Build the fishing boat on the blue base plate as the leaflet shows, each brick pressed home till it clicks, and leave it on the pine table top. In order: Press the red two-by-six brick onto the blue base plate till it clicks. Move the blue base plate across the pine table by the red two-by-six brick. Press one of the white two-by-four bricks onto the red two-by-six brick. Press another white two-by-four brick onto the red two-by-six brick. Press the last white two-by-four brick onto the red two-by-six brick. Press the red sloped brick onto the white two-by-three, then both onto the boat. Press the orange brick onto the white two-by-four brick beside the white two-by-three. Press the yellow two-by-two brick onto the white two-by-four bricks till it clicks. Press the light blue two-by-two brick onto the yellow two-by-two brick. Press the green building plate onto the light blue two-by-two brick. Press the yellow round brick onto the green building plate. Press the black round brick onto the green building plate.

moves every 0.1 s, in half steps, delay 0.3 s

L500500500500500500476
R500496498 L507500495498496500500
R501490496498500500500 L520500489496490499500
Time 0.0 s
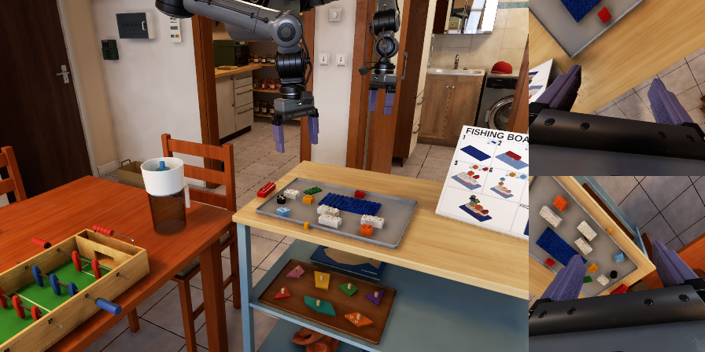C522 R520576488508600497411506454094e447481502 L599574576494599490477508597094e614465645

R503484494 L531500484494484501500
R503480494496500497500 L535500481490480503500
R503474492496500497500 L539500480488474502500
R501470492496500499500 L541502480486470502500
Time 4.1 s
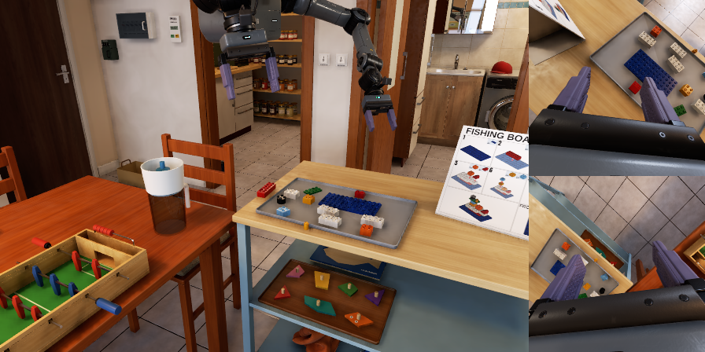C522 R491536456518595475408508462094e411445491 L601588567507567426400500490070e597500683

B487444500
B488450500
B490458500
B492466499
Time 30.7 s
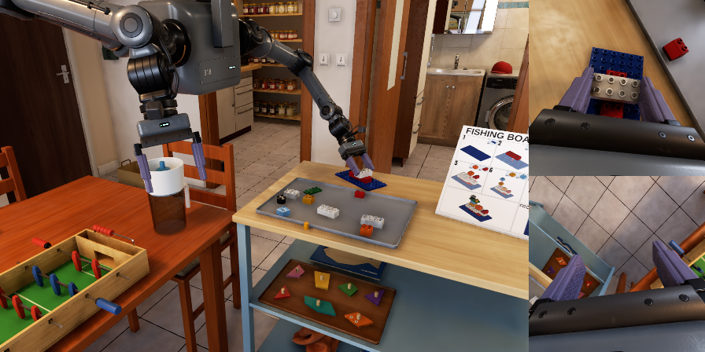C522 R456572417518595475408508462094e376481452 L595635586537565433412501452063e538541681

L498502500500500500500
L500500498
L500500498500500500519
hold
hold
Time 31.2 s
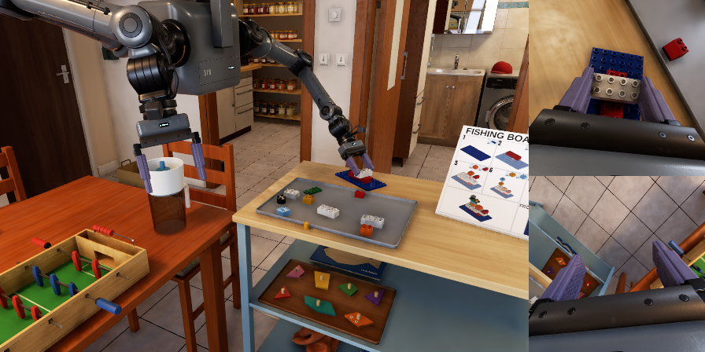C522 R455572417518595475408508462094e376481452 L595635586537565433412501452063e538541681

hold
hold
hold
L500496500
L498482500
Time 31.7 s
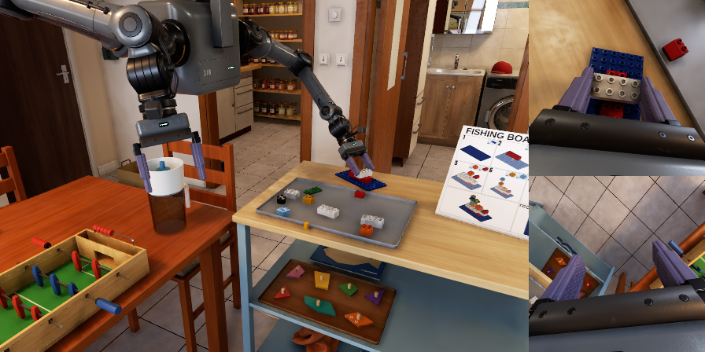C522 R455571417518595475408508462094e376481452 L595635586537565433412501452070e538541681

L497464493
L487450478500506500500
L476446460500514500495
L462458440500524500500e516490488
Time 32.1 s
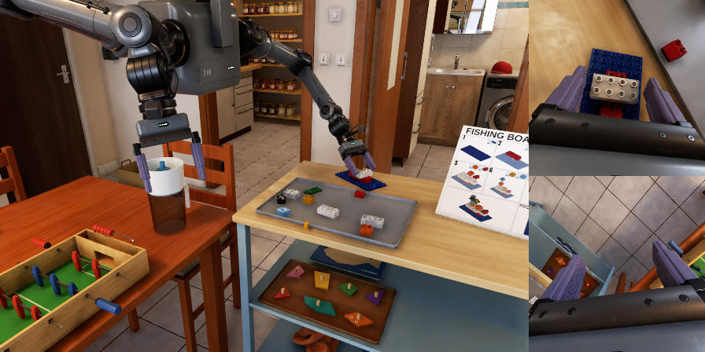C522 R455571417518595475408508462094e376481452 L595633586537565433412501452082e538540682

L452474426502532500500
L451486424502536502500
L453494432500538502500
L456500439500538500500
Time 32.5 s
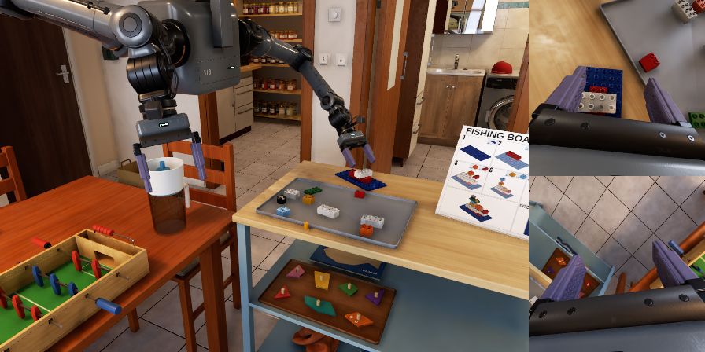C522 R455572417518595475408508462094e376481452 L590623577530565430408501461078e539536682

L458502441500538500500
L460504444500538500500
L459506446502538500500
L461506446502536500500
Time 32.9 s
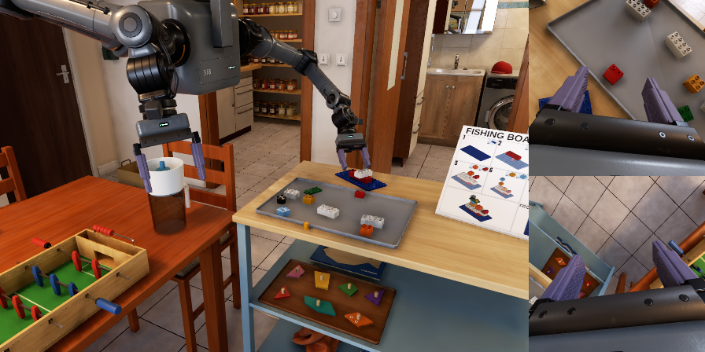C522 R455572417518595475408508462094e376481452 L580621562509565425401501489077e544541675

L461506446502536500500
L459508446500536500500
L458510445500538500500
L456512441502538500500
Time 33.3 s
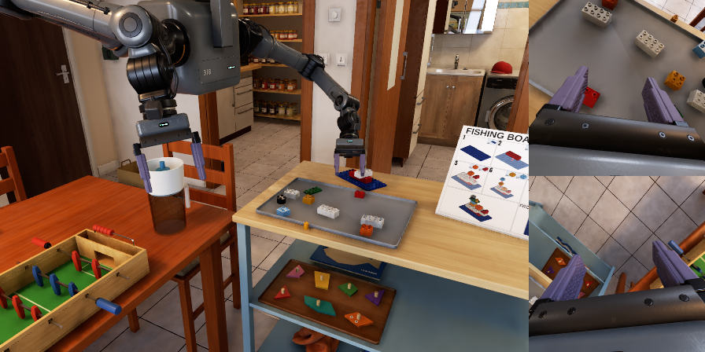C522 R455572417518595475408507462094e376481452 L571622549487566426402501517077e550545663

L456514439502536500500
L456520439502532500500
L459522446500528500500
L468524459500520500500
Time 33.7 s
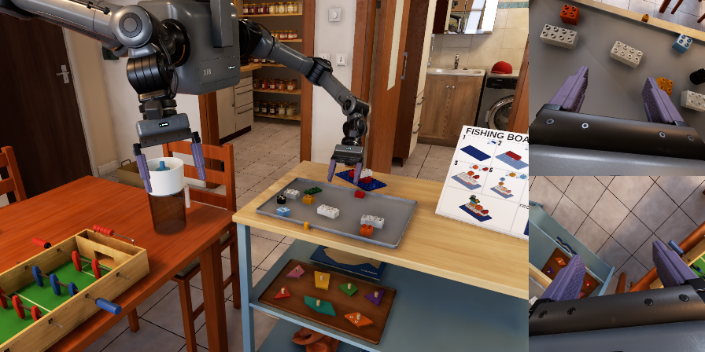C522 R455572417518595475408507462094e376481452 L562625537467566433411500545077e556548647

L480522473500512500500
L490516488
L497508495
L500504500502500498500
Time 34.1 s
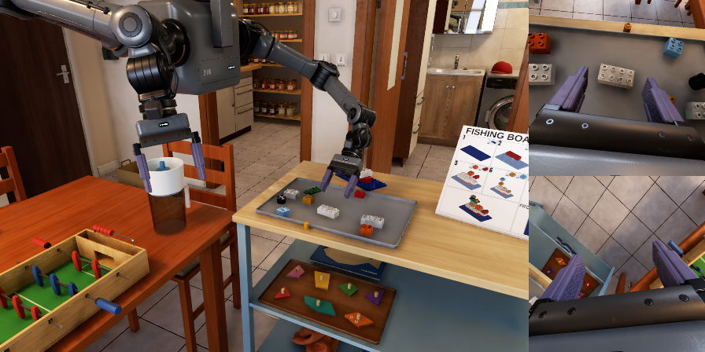C522 R455571417518595475408507462094e376481452 L553629525453566441422500563077e559550628

hold
L500498500500500500500
hold
hold
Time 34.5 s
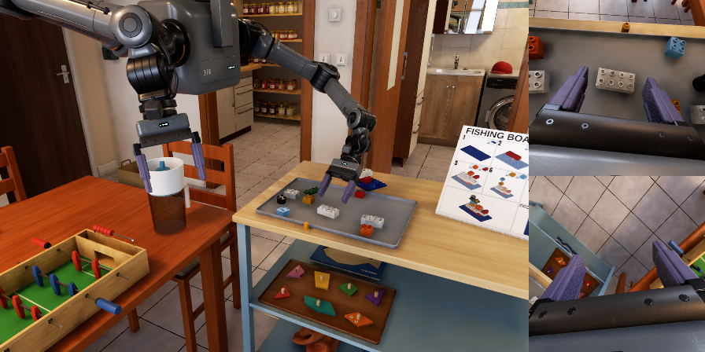C522 R455572417518595475408508462094e376481452 L552632523452567443424500565077e559550625

hold
L493514493
L486526486
L480532483
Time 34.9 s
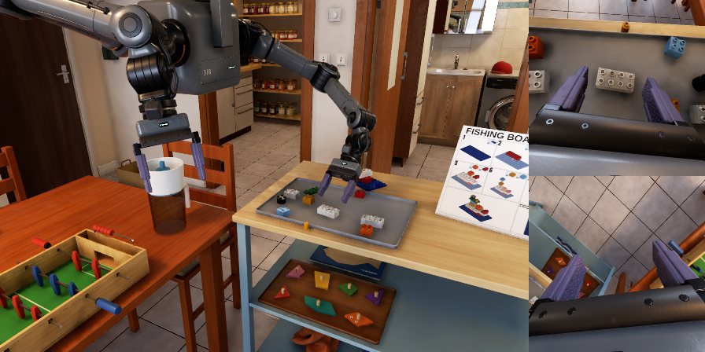C522 R455572417518595475408508462094e376481452 L552631523452567443424500565077e559550625

L482534483500502500500
L490528488
L495516493
L498508500
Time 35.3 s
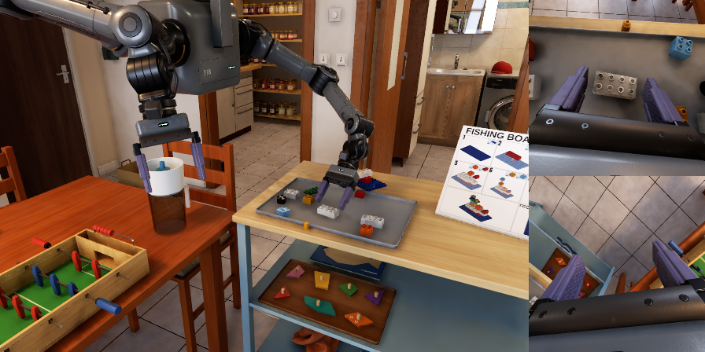C522 R455571417518595475408508462094e376481452 L549637520451567443424500565077e557553622

hold
hold
L500500500500500500460
L500500500500500500460
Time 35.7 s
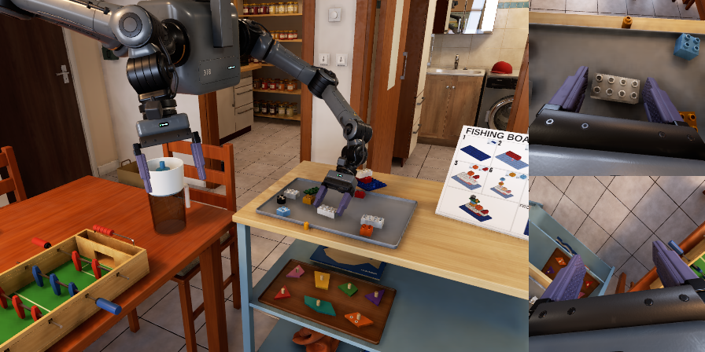C522 R455572417518595475408508462094e376481452 L547640519451566443424500565077e556555618

L500500500500500500460
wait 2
L500500500500500500460
L500500500500500500490
L500500500500500500490
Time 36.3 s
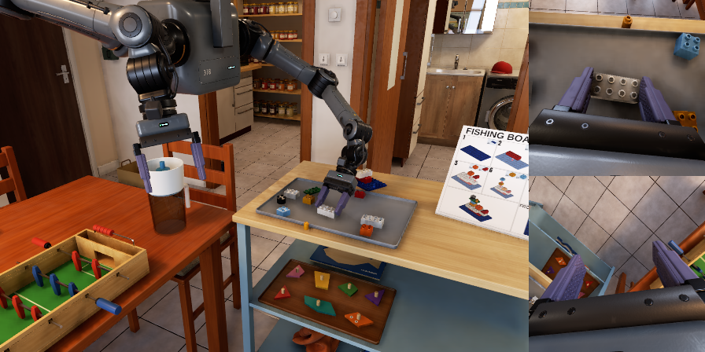C522 R455572417518595475408508462094e376481452 L547640519451566443424500565063e556555619

L500500500500500500490
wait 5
L501482504
L506464513500498500500
L517456535500492500500
L524456556500486500500
L531464577500476500500
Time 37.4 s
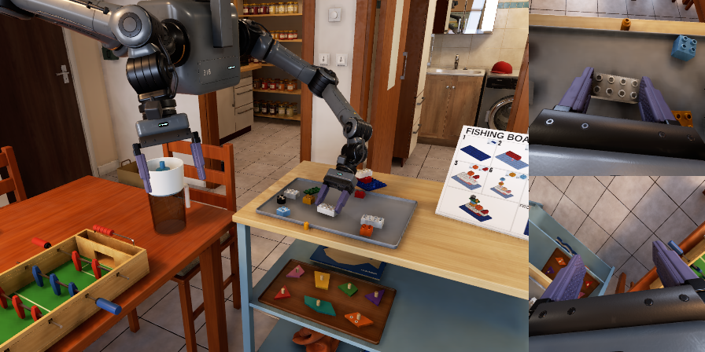C522 R455571417518595475408508462094e376481452 L548638519451567443424500565063e556554620

L538474586498468502500
L540482589498464502500
L538486582500464500500
L535488576500462500500
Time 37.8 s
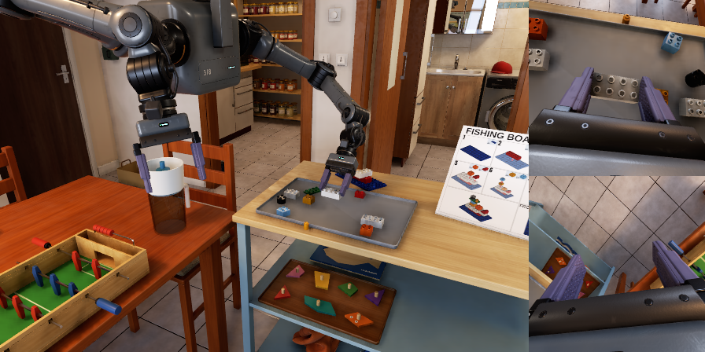C522 R455571417518595475408508462094e376481452 L554629533461567437415500553063e557550638

L534492574500462502500
L534494572498462500500
L536496570498462500500
L536498572500462500500
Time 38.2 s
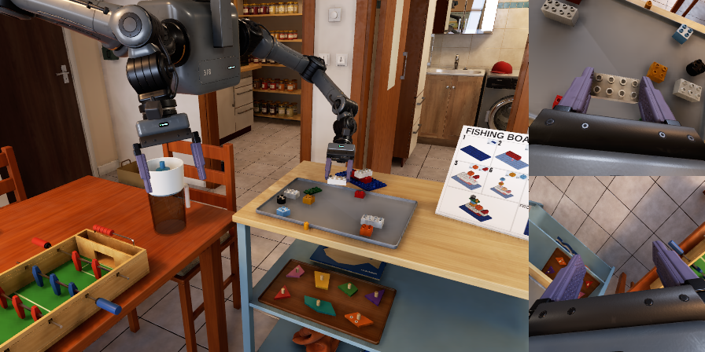C522 R455571417518595475408508462094e376481452 L562626552480567428404500527063e551546662

L536498574500462500500
L535498576500462500500
L537498580500462500500
L538500584500462500500
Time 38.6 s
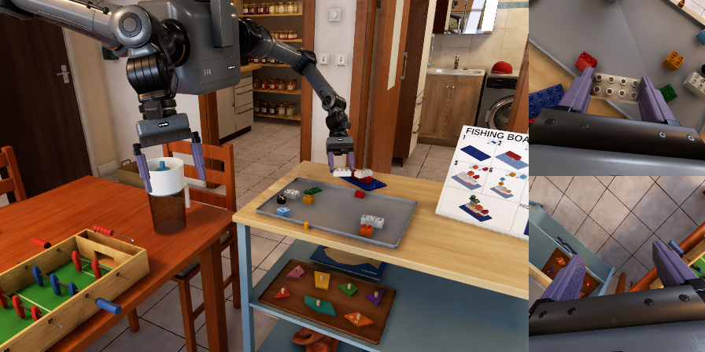C522 R455571417518595475408508462094e376481452 L569625568501566425400500498063e543540677

L542502589500464500500
L540502587500468500500
L537504576500474500500
L530510557500482500500
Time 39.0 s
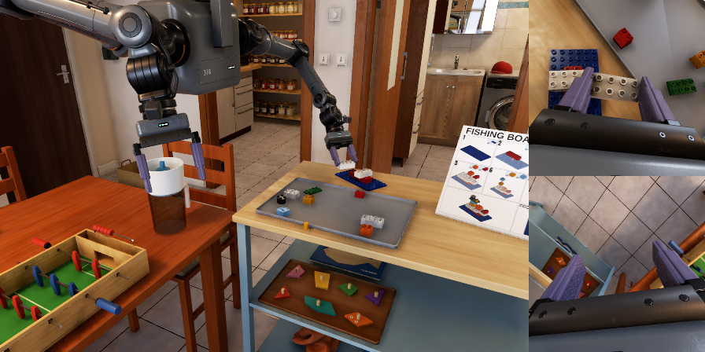C522 R455572417518595475408508462094e376481452 L577625586523566429405500469063e536532687

L521512535500490500500
L514510516
L505508505500498500500
L502506500
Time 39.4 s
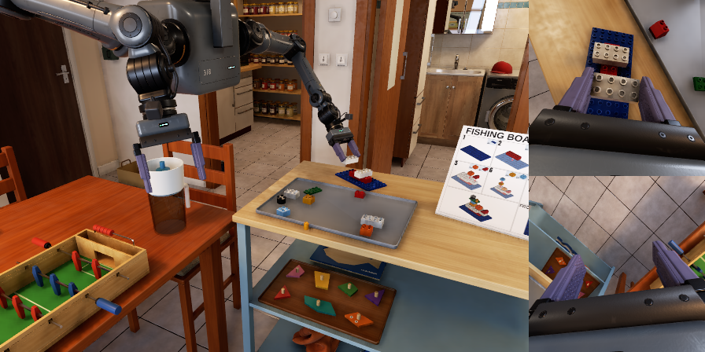C522 R455572417518595475408508462094e376481452 L585626601535566434412500453063e532525692

hold
hold
hold
L509500481
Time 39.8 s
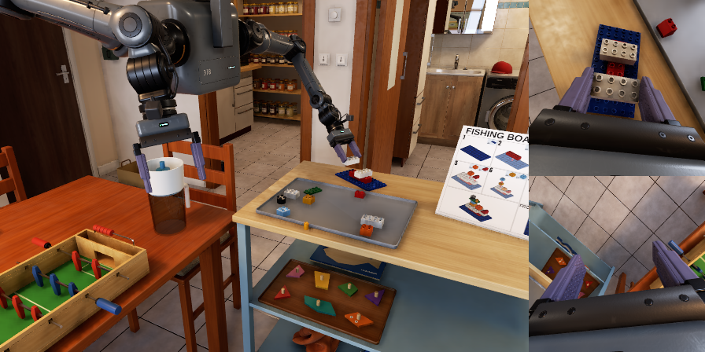C522 R455571417518595475408508462094e376481452 L586628603536566434412500452063e532526692

L518504462
L523510457500500498500
L522516461
L514520476
L506520489e510516485
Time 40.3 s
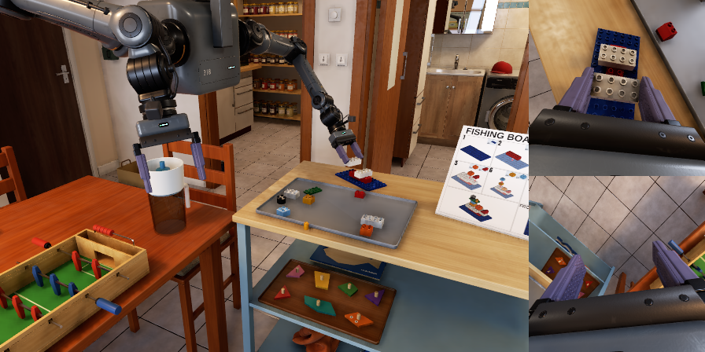C522 R455572417518595475408508462094e376481452 L588628599535566434412499452063e533529690

L502514498
L502508500
L500506500
L500504500
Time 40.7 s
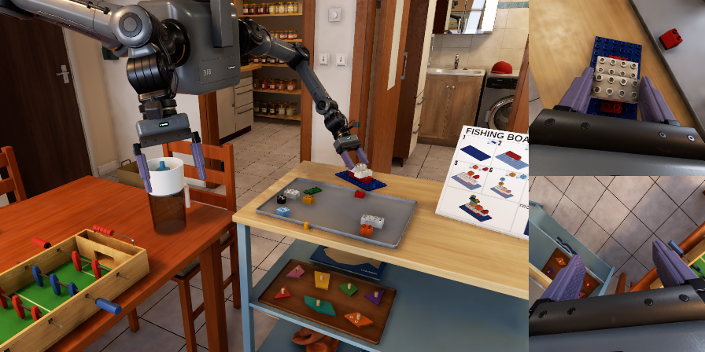C522 R455571417518595475408508462094e376481452 L591632593536566434412500452063e536535686

L500504500
L500504500
hold
L500502500
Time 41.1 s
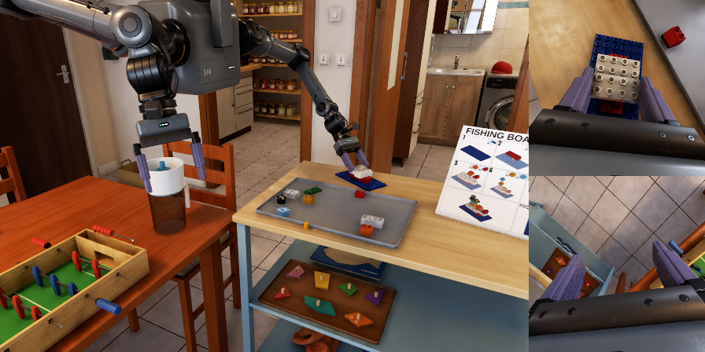C522 R455572417518595475408508462094e376481452 L591634593536566434412500452063e536536685

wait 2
L496512501502500500500
L494520501
L492522503504500503500
L490522503
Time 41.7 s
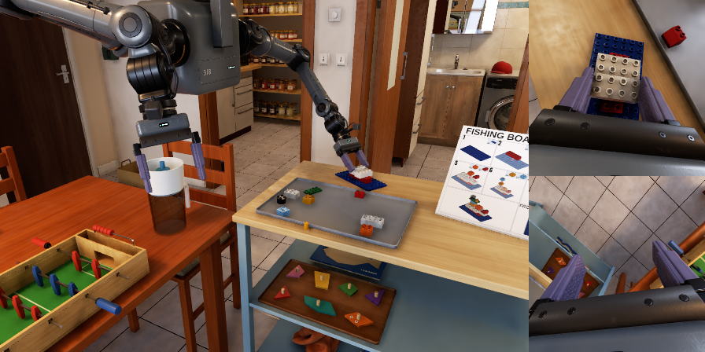C522 R455572417518595475408508462094e376481452 L591634593536566434412500452063e536536685

L490524503
hold
hold
L494512501502500500500
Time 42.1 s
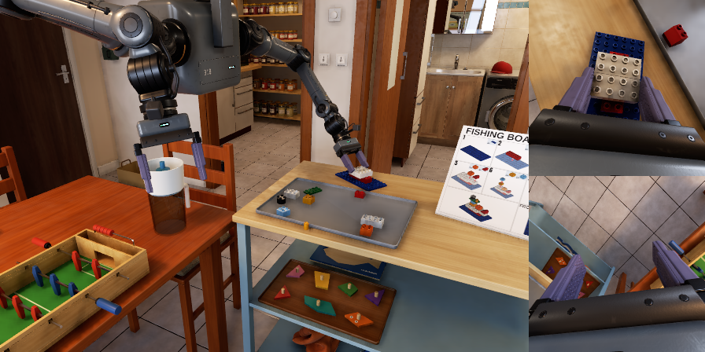C522 R456572417518595475408508462094e376481452 L591635593536566434412500452063e536537685

L498502498500500500500
L500498498
L500498498500500500519
hold
hold
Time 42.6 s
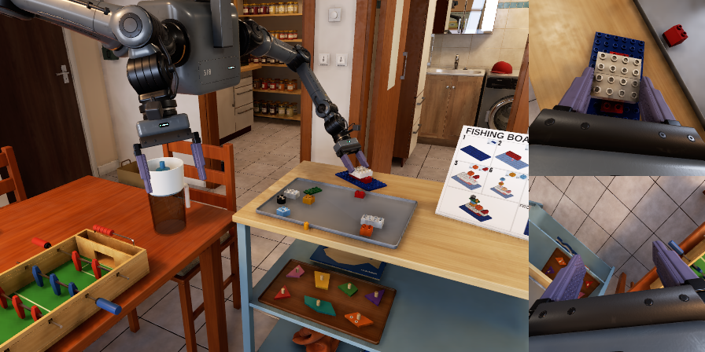C522 R455572417518595475408508462094e376481452 L591635593536566434412500452063e536537685

hold
hold
hold
L500498500
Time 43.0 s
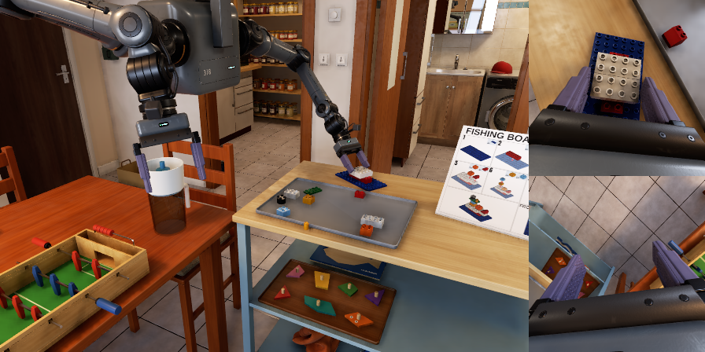C522 R455571417518595475408508462094e376481452 L592635593536566434412500452078e536537685

L498482498
L497464492
L495450477500504498500
L489446454500510500495
L480454426500520500500
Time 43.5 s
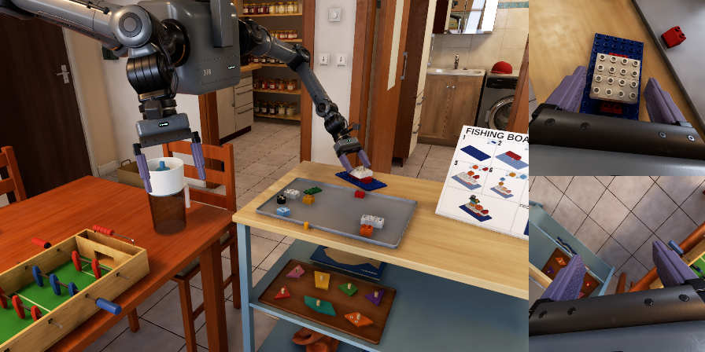C522 R455571417518595475408508462094e376481452 L591633592536566434412500452082e536536685

L473466407498528500500
L470478401498534500500
L470490405498536500500
L471494409498536500500
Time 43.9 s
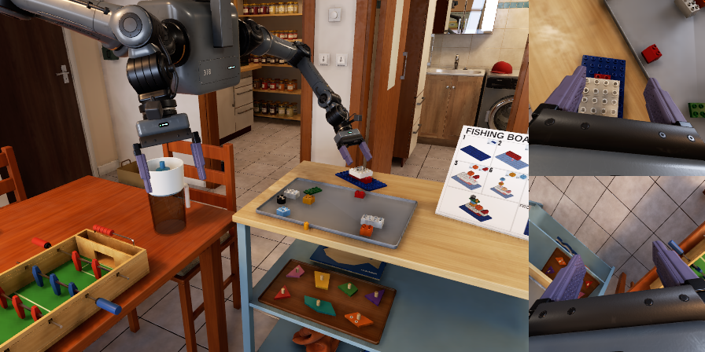C522 R455572417518595475408508462094e376481452 L589622583531566432409501459082e538533685

L470496413500538500500e538526437
L472500417500538500500e538522431
L474502417498536502500e537522425
L470504417498536502500
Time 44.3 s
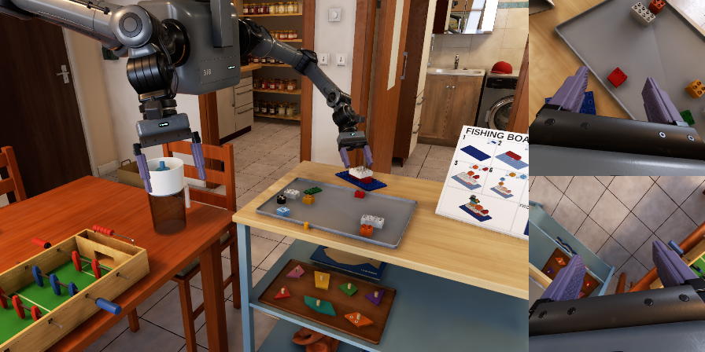C522 R455572417518595475408507462094e376481452 L582619561512565425401501485077e544541675

L470504415500536500500
L471508411500536500500
L469510409498536500500
L470514415500530500500
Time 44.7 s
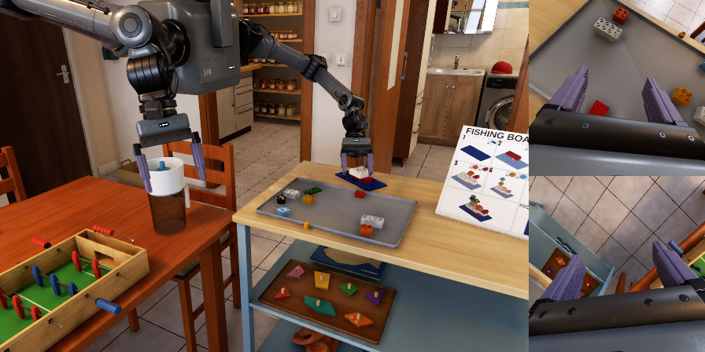C522 R455572417518595475408507462094e376481452 L576619542490564424401500514077e553545658

L475518426500522500500
L481522449500516500500
L488522470500510500500
L494514485
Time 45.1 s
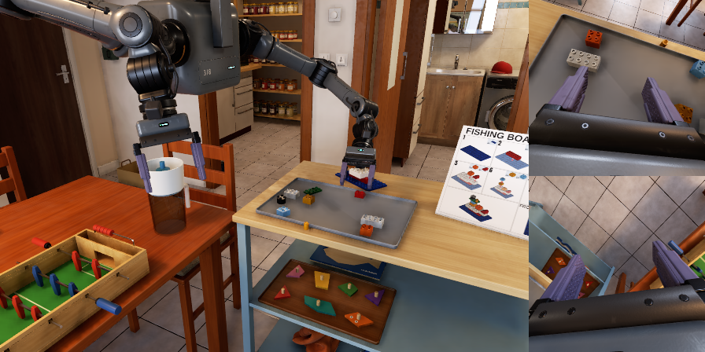C522 R455571417518595475408507462094e376481452 L570622523470563428408501539077e559548635

L497508495
hold
L500502500
hold
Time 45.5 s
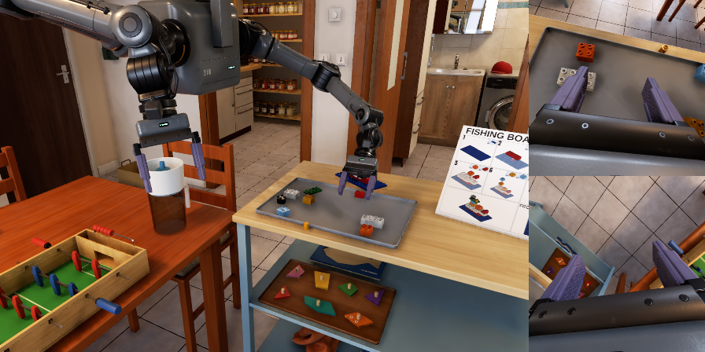C522 R455571417518595475408508462094e376481452 L567626514464563431411501547077e559549623

hold
B501500500
B510501500
B524501500
B537501500
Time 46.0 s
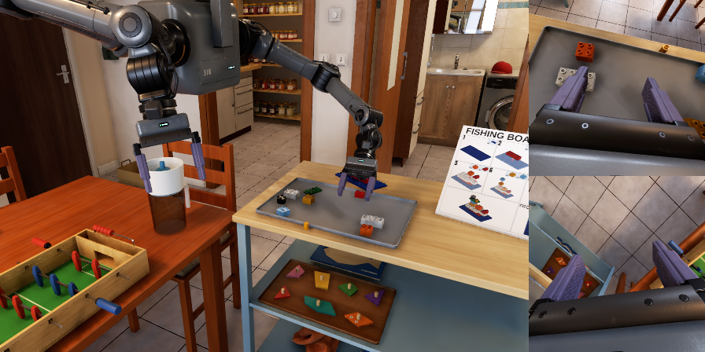C522 R455572417518595475408508462094e376481452 L567626514464563431411501546077e559550623

B540501500
B532501500
B516500500
hold
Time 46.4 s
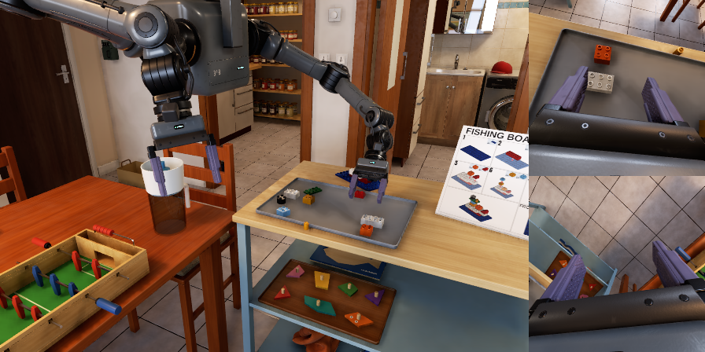C522 R466571411518595475408508462094e384481448 L577626509465563431411501546077e567550619

hold
hold
L504498499500500500500
hold
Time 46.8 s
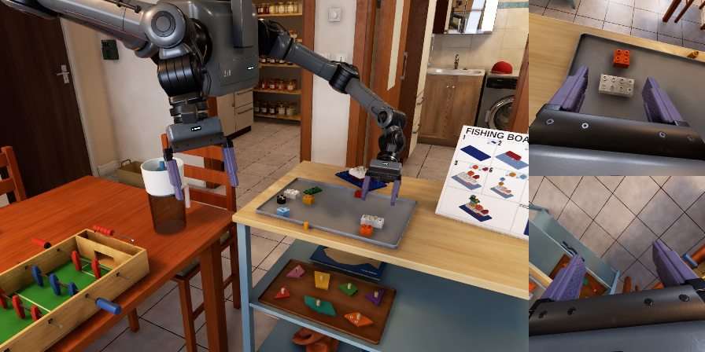C522 R471572408518595475408507462094e392481444 L583626506464563431411500546077e575550614

hold
L498504502
L498508502
L497520504
